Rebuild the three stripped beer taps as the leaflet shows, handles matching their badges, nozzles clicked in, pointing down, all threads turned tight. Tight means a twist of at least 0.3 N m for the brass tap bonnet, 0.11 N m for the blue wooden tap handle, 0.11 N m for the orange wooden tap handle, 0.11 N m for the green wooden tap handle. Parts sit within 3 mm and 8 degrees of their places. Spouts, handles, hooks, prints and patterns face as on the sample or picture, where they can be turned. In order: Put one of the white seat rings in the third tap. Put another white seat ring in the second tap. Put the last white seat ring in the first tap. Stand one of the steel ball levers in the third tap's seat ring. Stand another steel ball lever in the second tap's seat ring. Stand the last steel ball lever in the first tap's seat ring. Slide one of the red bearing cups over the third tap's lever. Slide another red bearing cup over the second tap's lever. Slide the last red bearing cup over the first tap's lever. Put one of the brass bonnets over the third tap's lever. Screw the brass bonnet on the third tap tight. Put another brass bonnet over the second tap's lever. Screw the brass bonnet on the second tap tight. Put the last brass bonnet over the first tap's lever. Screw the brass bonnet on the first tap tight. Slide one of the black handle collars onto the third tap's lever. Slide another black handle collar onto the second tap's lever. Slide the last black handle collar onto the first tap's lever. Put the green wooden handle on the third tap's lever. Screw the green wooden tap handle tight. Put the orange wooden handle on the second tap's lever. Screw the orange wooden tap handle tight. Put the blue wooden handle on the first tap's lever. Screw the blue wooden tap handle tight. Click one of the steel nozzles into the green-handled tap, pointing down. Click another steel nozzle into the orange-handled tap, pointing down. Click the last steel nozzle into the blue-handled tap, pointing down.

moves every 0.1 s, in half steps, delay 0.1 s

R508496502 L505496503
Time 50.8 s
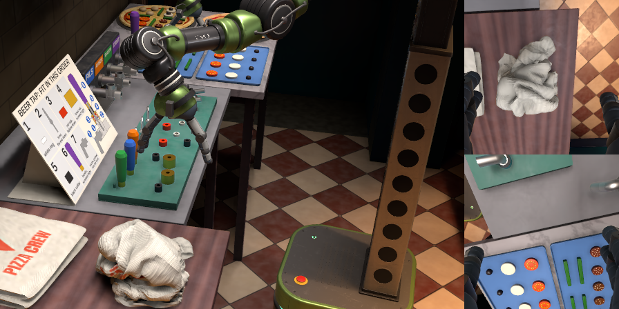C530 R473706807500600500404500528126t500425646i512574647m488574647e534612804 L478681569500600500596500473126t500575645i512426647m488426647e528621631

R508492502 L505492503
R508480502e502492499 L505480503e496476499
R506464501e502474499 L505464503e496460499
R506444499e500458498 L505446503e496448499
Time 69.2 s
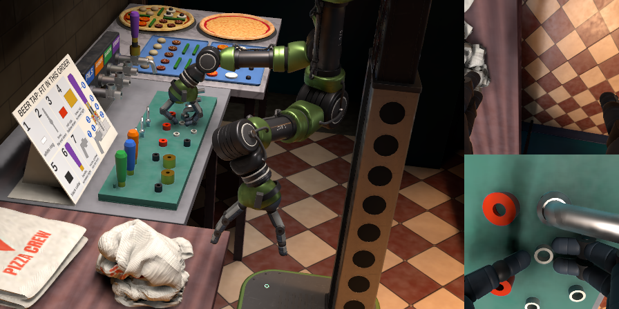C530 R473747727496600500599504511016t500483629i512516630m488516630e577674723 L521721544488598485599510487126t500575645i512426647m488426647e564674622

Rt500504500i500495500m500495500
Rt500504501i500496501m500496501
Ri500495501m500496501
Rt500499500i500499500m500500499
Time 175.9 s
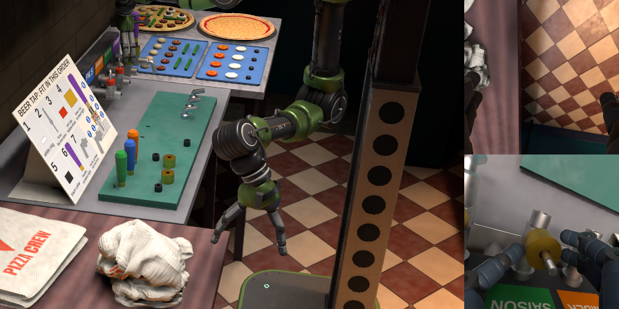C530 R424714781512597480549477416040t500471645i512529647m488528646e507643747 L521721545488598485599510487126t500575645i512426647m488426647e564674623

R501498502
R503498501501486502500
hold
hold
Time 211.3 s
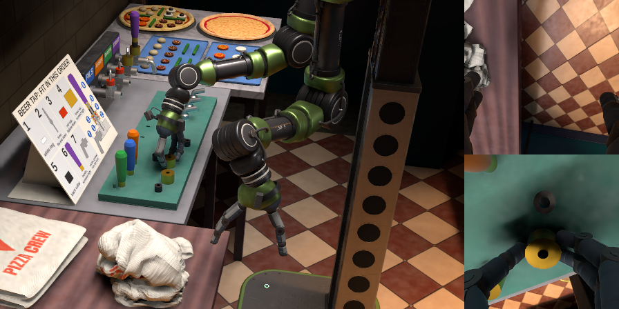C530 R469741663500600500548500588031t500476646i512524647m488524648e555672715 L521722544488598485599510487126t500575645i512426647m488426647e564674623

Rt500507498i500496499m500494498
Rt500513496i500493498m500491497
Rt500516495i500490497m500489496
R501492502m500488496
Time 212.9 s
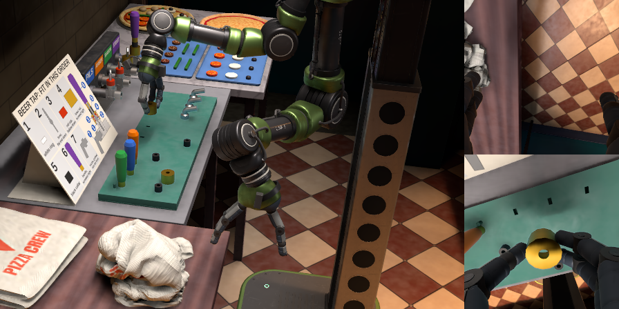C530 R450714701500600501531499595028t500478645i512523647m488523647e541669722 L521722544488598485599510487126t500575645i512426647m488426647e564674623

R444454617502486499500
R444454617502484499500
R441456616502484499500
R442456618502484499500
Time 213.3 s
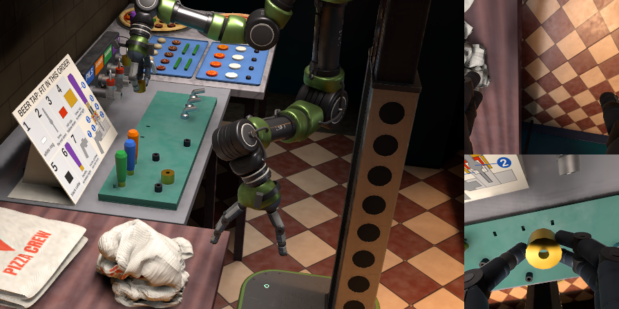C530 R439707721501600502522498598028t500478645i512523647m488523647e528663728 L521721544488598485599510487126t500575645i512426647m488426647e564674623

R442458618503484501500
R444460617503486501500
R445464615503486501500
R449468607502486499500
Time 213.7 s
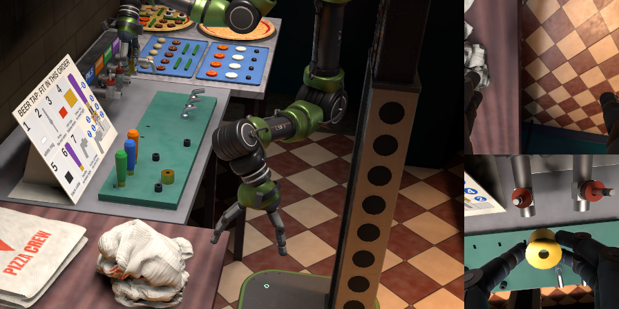C530 R429700741500600503513497599028t500478645i512523647m488523647e515653737 L521721545488598485599510487126t500575645i512426647m488426647e564674623

R456474592500488500500
R467482572500490500500
R478490549
R488496529503496501500
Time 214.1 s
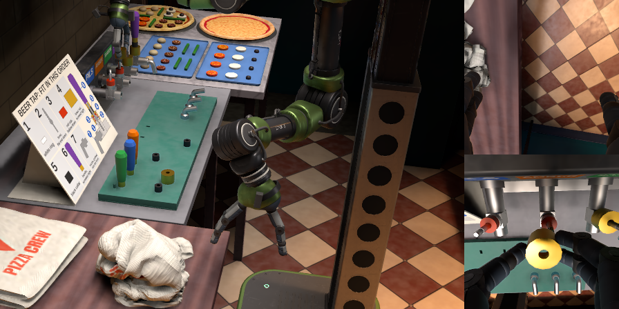C530 R422697755500600502507498600028t500478645i512523647m488523647e506643745 L521721545488598485599510487126t500575645i512426647m488426647e564674623

hold
hold
hold
hold
hold
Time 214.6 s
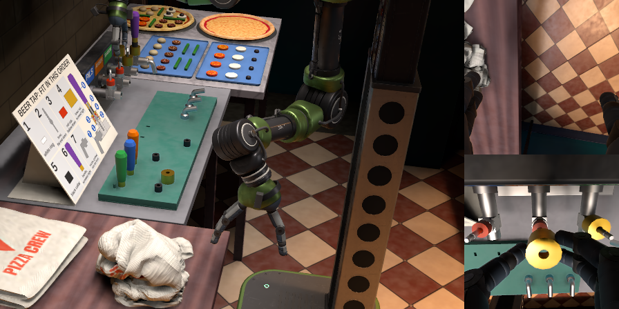C530 R421698757500600503506497600028t500478645i512523647m488523647e505641746 L521721545488598485599510487126t500575645i512426647m488426647e564674623

hold
hold
R503498497
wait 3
R504508499498500501500
R504520499
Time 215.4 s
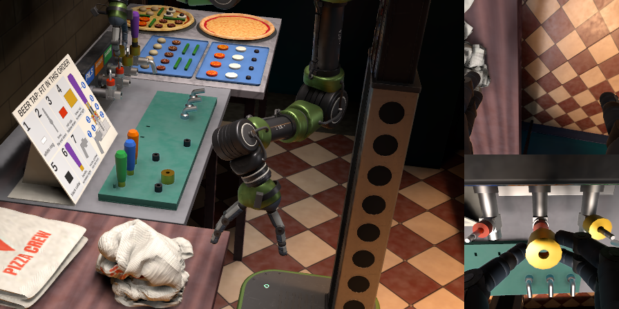C530 R421698757500600503506497600028t500478645i512523647m488523647e505642745 L521721545488598485599510487126t500575645i512426647m488426647e564674623

R504534499t500513496i500489497
R502540499
R502542499
R502542499
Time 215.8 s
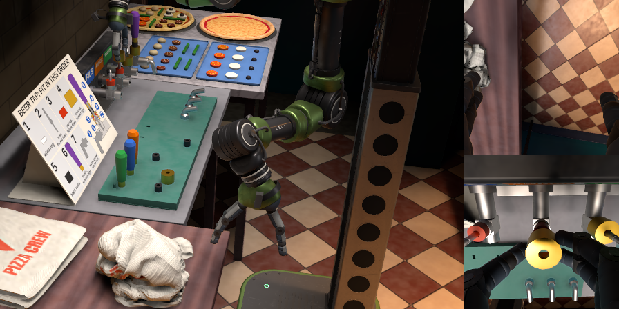C530 R421704756500600502506498600028t500478645i512523647m488523647e505641746 L521721545488598485599510487126t500575645i512426647m488426647e564674623

R504538499
R504534499
R504528499
R503522501
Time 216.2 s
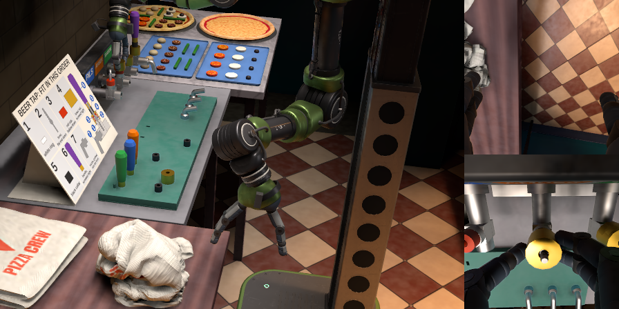C530 R422711756500600502506498600028t500478645i512523647m488523647e504640746 L521721545488598485599510487126t500575645i512426647m488426647e564674623

R503516501
hold
R504504499
hold
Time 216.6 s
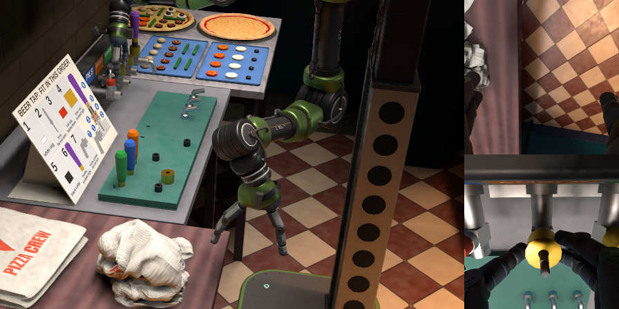C530 R421714756500600502506498600028t500478645i512523647m488523647e503640746 L521721544488598485599510487126t500575645i512426647m488426647e564674623

hold
R503502501500544500500
R503502501500588500500
R503502501501624502500
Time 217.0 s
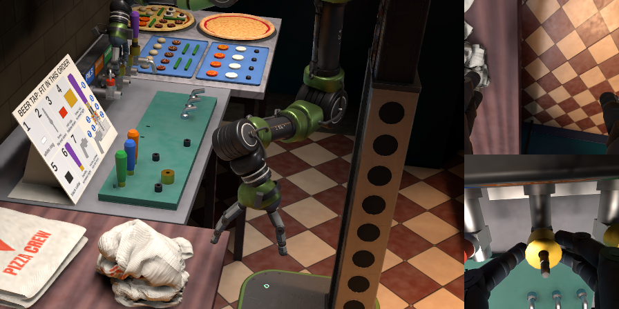C530 R421714756500600503526497597028t500477645i512522647m488522647e507644745 L521722545488598485599510487126t500575645i512426647m488426647e564674623

R503500501501634502500
R503502501501636502500
R503502501501636502500
R503502501501636502500
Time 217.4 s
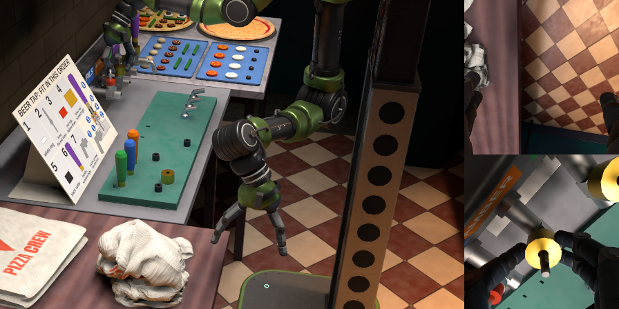C530 R421714757502600502587497549028t500477645i512522647m488522647e518655739 L521721544488598485599510487126t500575645i512426647m488426647e564674623

R502500499501628502500
R502500499501592502500
hold
R502500499501516502500
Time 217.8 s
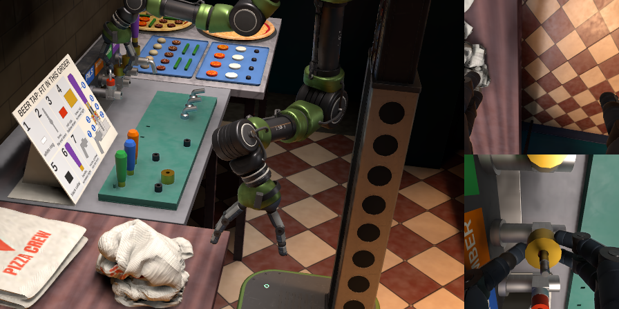C530 R421714757502600501600498492028t500477645i512522647m488522647e522658735 L521721545488598485599510487126t500575645i512426647m488426647e564674623

hold
hold
Rt500510497i500492497m500492498
R502502499500498500500t500503499i500497499m500497499
Rt500499500i500501500m500501500
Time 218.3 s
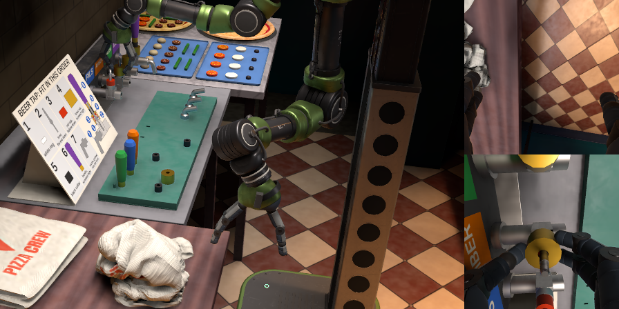C530 R421714757502600501600498491029t500477645i512522646m488522647e522658735 L521721545488598485599510487126t500575645i512426647m488426647e564674623

R502500499499490498500t500498500i500502500m500502500
R502500499501454489500t500497500i500503500m500503500
R499500498501412479500t500496500i500504500m500504500
R499498498505380475500t500496500i500504500m500504500
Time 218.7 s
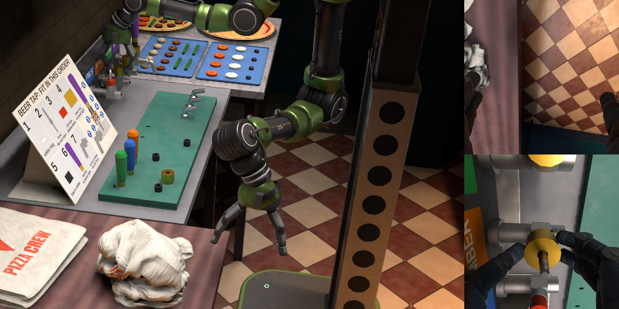C530 R421714757508600502599492514035t500473646i512525647m488525647e518656737 L521721545488598485599510487126t500575645i512426647m488426647e564674623

R499496496506368479500t500497500
R501496497505364490500t500499500
R503496497503364497500
R506498498500364500500
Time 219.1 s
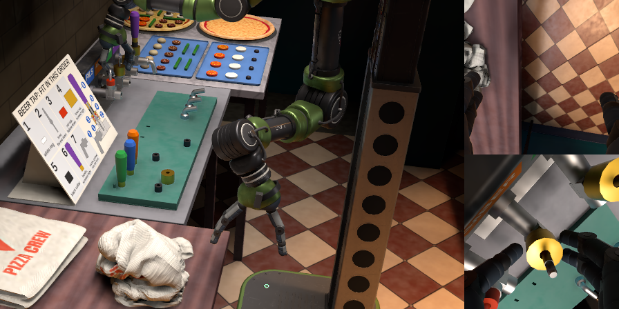C530 R421714756510598514558482579041t500470646i512528647m488528647e509648740 L521721545488598485599510487126t500575645i512426647m488426647e564674623

R506498498500366500500
R506498500498366501500
R504498501500366500500
R506498500499364498500
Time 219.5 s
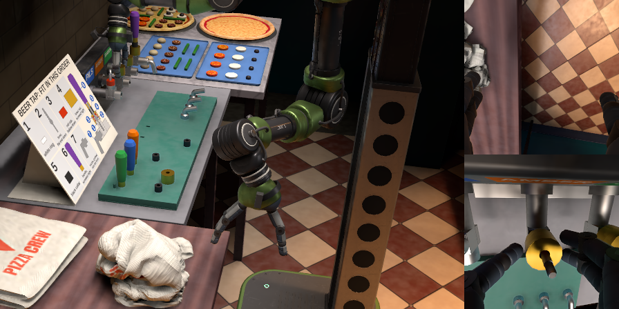C530 R422714757497598517483482597040t500471646i512528647m488528647e503641742 L521721545488598485599510487126t500575645i512426647m488426647e564674623

R506496500499364498500
R506496500499366498500
R506496500500366500500
R504498501500366500500
